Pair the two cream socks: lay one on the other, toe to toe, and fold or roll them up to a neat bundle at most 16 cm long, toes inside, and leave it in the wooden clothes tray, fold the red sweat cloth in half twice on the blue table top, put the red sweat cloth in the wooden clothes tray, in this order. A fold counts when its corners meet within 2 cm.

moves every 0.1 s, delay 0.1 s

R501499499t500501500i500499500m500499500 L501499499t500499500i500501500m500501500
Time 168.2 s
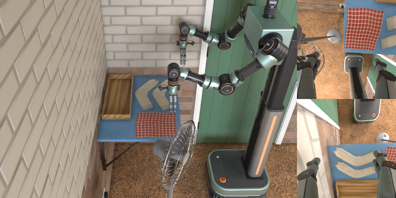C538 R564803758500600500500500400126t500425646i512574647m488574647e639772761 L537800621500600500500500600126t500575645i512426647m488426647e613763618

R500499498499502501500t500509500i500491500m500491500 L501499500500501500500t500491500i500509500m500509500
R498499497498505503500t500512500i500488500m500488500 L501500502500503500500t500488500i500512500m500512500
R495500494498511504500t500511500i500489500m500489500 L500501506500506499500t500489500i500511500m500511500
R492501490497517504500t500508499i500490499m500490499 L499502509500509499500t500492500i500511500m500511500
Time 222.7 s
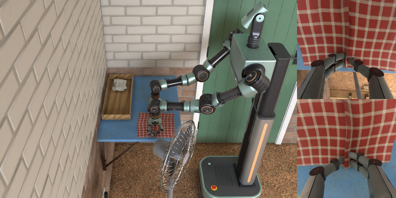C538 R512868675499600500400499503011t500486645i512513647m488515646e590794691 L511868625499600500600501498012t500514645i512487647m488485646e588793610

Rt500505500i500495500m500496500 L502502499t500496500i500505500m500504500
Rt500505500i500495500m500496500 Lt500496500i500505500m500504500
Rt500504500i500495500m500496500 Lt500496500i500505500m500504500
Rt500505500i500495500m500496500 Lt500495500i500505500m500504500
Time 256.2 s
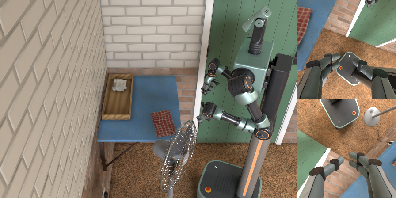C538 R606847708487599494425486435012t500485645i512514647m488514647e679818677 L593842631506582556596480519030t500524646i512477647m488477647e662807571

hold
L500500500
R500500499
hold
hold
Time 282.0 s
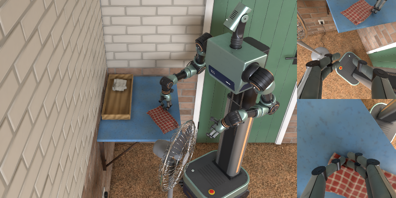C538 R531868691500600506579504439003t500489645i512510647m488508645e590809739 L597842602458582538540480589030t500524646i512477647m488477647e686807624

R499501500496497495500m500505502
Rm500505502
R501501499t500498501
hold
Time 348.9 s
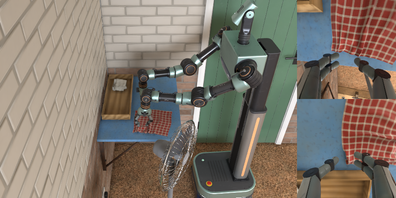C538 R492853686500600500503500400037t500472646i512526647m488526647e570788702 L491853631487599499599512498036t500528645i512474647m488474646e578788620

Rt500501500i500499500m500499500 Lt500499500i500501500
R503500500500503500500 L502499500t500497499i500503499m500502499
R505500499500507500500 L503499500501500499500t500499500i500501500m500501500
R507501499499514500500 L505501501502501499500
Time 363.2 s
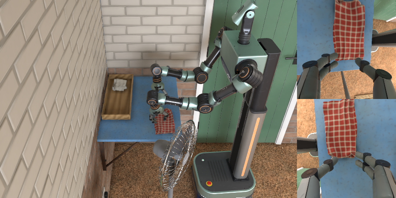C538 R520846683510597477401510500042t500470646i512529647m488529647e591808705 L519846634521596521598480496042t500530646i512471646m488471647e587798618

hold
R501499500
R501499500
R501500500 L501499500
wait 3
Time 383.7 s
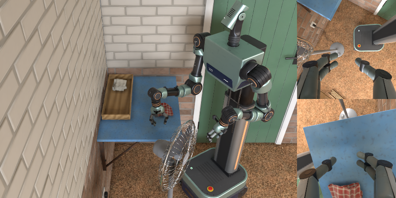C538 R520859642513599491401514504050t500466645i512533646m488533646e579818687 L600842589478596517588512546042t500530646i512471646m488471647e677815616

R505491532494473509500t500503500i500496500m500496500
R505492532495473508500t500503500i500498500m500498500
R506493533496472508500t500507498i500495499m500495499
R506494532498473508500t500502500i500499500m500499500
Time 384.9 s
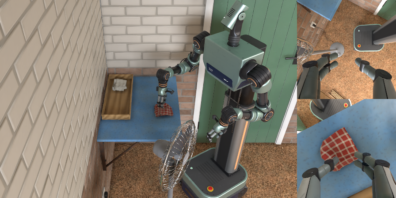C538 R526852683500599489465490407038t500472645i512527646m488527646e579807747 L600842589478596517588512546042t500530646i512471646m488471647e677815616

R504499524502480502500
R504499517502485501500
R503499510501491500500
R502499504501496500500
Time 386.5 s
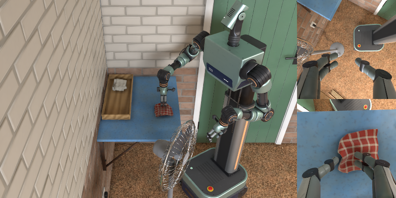C538 R528862695500600493499493400038t500472645i512527646m488527646e579798759 L600842589478596517588512546042t500530646i512471646m488471647e677815616

R500511500
R500506500
R500503499
hold
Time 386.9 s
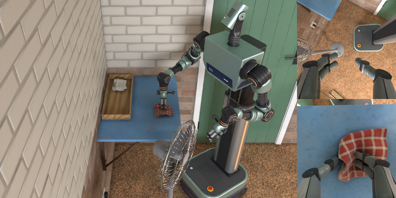C538 R528868695500600493499493400038t500472645i512527646m488527646e583802756 L600842589478596517588512546042t500530646i512471646m488471647e677815616

hold
Ri500500501
Rm500501501
Rt500504501i500497501m500497501
R501501499t500505500i500495500m500496500
R501502498i500495500m500495500
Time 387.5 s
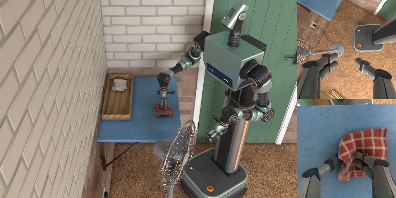C538 R528867695500600493499493400036t500473646i512526647m488526647e583802755 L600842589478596517588512546042t500530646i512471646m488471647e677815616

R500502498t500506500i500494500m500494500
R500502498t500505500i500495500
R500502498500500500500t500505500i500495500m500495500
R501502498t500505500i500495500m500495500
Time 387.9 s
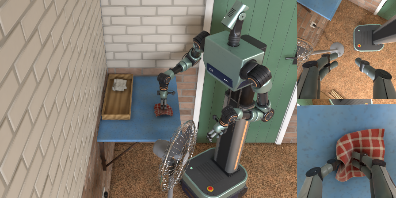C538 R528868693500600492500492400024t500479646i512521647m488520647e584803754 L600842589478596517588512546042t500530646i512471646m488471647e677815616

R501502499500500500500t500505500i500495500m500495500
R500502499t500505500i500495500m500495500
R500502499t500505500i500496500m500495500
R501502498t500505500i500496500m500495500
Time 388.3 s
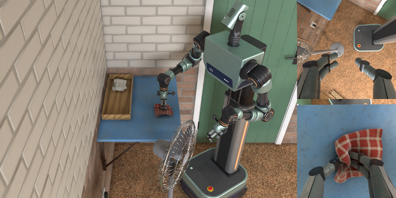C538 R528868692500600492500492400014t500484646i512516646m488515647e584804753 L600842589478596517588512546042t500530646i512471646m488471647e677815616

R501502498t500506500i500496500m500495500
R501502498t500506499i500496500m500495500
R500502498502500500500t500506499i500496500m500495500
R500502498t500507499i500496500m500495500
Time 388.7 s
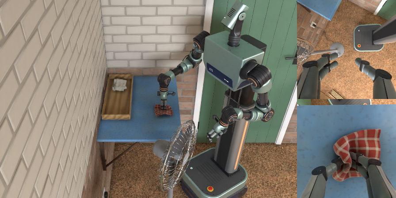C538 R528867691499600492500492400006t500488646i512512646m488511647e585805751 L600842589478596517588512546042t500530646i512471646m488471647e677815616

Rt500501500m500495500
R501503500t500501499i500496500m500495500
Rm500499500
Ri500496501
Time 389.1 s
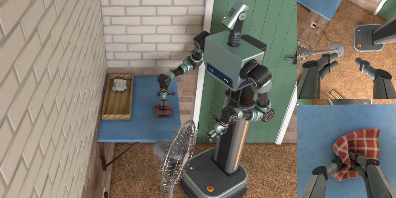C538 R528867690499600493500493400004t500488647i512509646m488508647e586807749 L600842589478596517588512546042t500530646i512471646m488471647e677815616

Ri500496500
Ri500499500m500499500
Rt500507497i500497498m500495498
Rt500511495i500494497m500492497
Rt500513494i500492496m500491496
Ri500492497
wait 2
R501498501
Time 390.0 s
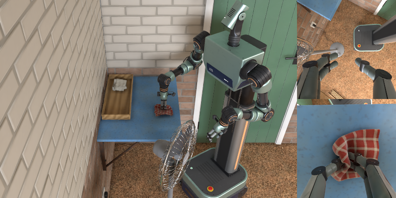C538 R528867690499600493500493400001t500489645i512508646m488506646e586807749 L600842589478596517588512546042t500530646i512471646m488471647e677815616

R501492501
R501483500
R500475499501501500500
R499469497501502500500
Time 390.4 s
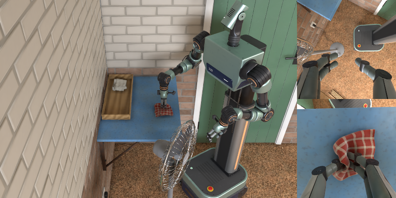C538 R528863691500600494500494400000t500489645i512508646m488506646e584806751 L600842589478596517588512546042t500530646i512471646m488471647e677815616

R499466494501503500500
R498464490501505500500
R497464488501507500500
R496466488500510500500
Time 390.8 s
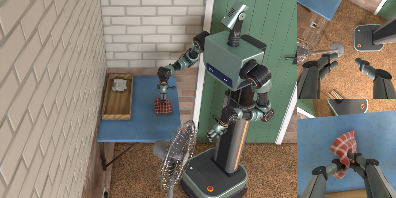C538 R527848688499600495494495400000t500490645i512508646m488506646e577804752 L600842589478596517588512546042t500530646i512471646m488471647e677815616

R497469489499514500500
R497472490498520499500
R498475492497524498500
R498477493496526498500
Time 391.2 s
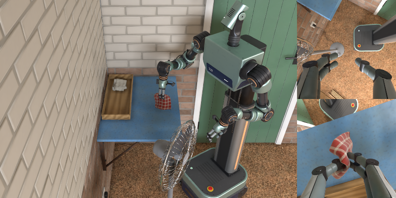C538 R525836683498600494470493405000t500490645i512508646m488506646e570805748 L600842589478596517588512546042t500530646i512471646m488471647e677815616

R499480494496526498500
R500486496497527497500
R500491498498528497500
R501495499499527497500
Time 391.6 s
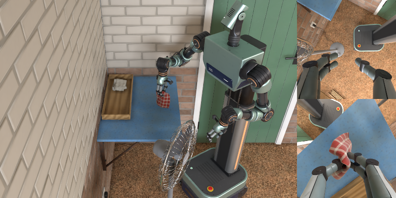C538 R524829681499599490436491424000t500490645i512508646m488506646e563801750 L600842589478596517588512546042t500530646i512471646m488471647e677815616

R501496499499527497500
R501498499499527497500
R501498500499527498500
R501498500499526498500
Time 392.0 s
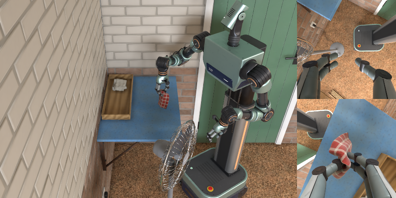C538 R524828680499599489411494456000t500491645i512508646m488506646e561800750 L600842589478596517588512546042t500530646i512471646m488471647e677815616

R501498500499524497500
R501498500500518498500
R501499500500512499500
hold
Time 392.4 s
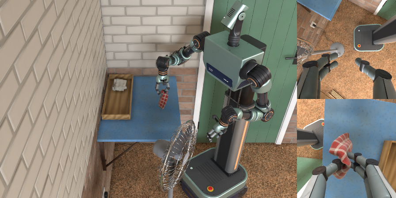C538 R524827681498599489401496485000t500491645i512508646m488506646e561799751 L600842589478596517588512546042t500530646i512471646m488471647e677815616

R501499500
R501499500500500500500
hold
R501499500
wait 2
R501499500500503500500
R501499499500506499500
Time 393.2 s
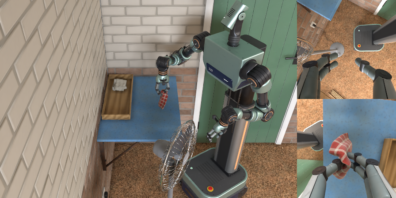C538 R524827681498599489401497488000t500491645i512508646m488506646e561799751 L600842589478596517588512546042t500530646i512471646m488471647e677815616

R501499498499511498500
R501499497499516498500
R501499497499520497500
R501499496498523497500
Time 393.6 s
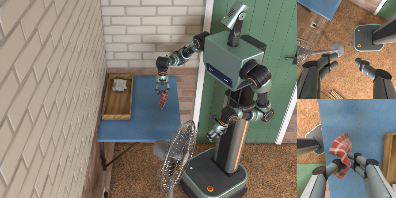C538 R524827680499599488400499504000t500491645i512508646m488506646e561800750 L600842589478596517588512546042t500530646i512471646m488471647e677815616

R501500496498525496500
R502500496499526496500
R501499496499525496500
R501499496499525496500
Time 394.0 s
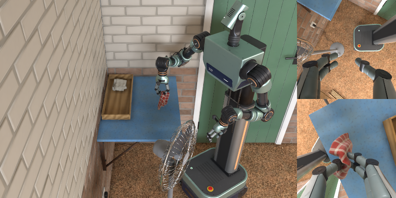C538 R524827678500599486408505539000t500491645i512508646m488506646e562802748 L600842589478596517588512546042t500530646i512471646m488471647e677815616

R501499496499526496500
R501499496499526495500
R501499496499525495500
R501500496499525495500
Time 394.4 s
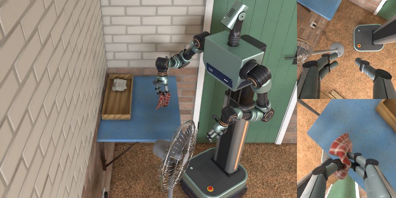C538 R524827676501599485429511570000t500491644i512508646m488506646e562803746 L600842589478596517588512546042t500530646i512471646m488471647e677815616

R501500496499526496500
R501499496499526496500
R501499496499525495500
R501499496499524495500
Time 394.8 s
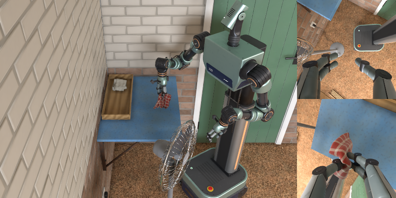C538 R524827675501598483461516591000t500491644i512508646m488506646e563805744 L600842589478596517588512546042t500530646i512471646m488471647e677815616

R501499497499521495500
R501499498500518496500
R501500498500513497500
R501500498500508498500
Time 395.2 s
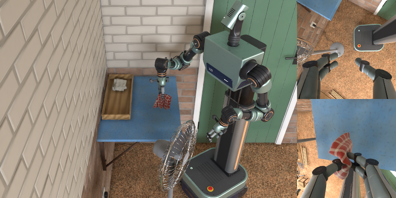C538 R524827673503598481492519598000t500491644i512508646m488506646e563806743 L600842589478596517588512546042t500530646i512471646m488471647e677815616

hold
R501499500500501500500
hold
hold
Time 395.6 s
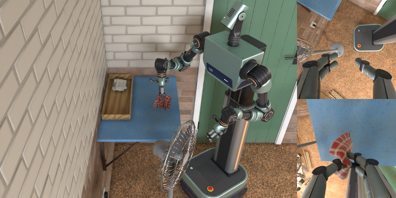C538 R524828673503598481500519598000t500491644i512508646m488506646e563806742 L600842589478596517588512546042t500530646i512471646m488471647e677815616

hold
hold
hold
hold
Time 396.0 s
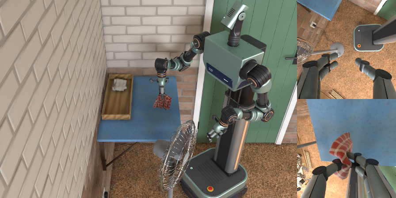C538 R524828673503598481500519598000t500491644i512508646m488506646e563806742 L600842589478596517588512546042t500530646i512471646m488471647e677815616

hold
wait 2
R501500496498500501500
R501503492496500501500
R501507484493500501500
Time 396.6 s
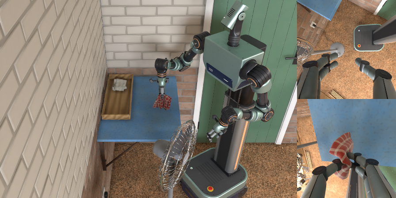C538 R524828672502598479500521598000t500491644i512508646m488506646e563807742 L600842589478596517588512546042t500530646i512471646m488471647e677815616

R501510479491501501500
R501514478488501502500
R501517481487500502500
R501520489487500502500
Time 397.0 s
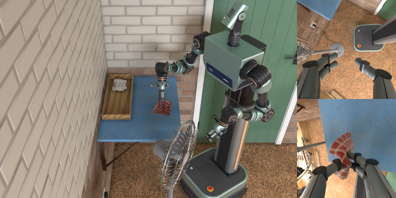C538 R524833663501594465500535594000t500491644i512507646m488506646e569810739 L600842589478596517588512546042t500530646i512471646m488471647e677815616

R501521498487500501500
R501520507489500501500
R501518513492501501500
R501517518
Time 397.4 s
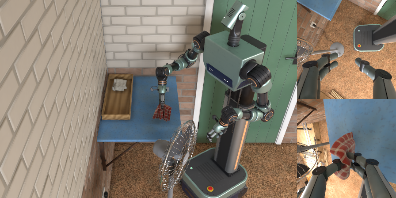C538 R524842663499587450500550587000t500491644i512507646m488505646e574805750 L600842589478596517588512546042t500530646i512471646m488471647e677815616

R501515522500500501500
R501513526506500500500
R502511528510500499500
R501511529513500499500
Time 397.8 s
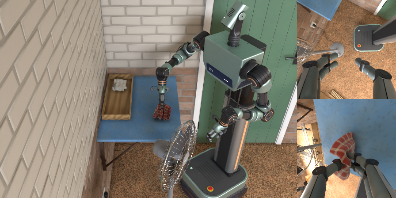C538 R524849672499589453500547589000t500491644i512507646m488505646e572793763 L600842589478596517588512546042t500530646i512471646m488471647e677815616

R501511530515499498500
R501510529514500498500
R501511529514500499500
R502511529514500499500
